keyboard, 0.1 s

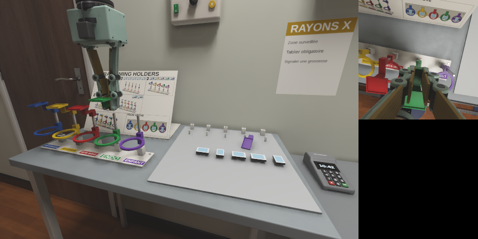R -213 102 499, 0 100 1, 97 0 -25, 15. Camera 284, 0 31 95, 100 1 0

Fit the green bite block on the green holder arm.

> f4 i1 x15
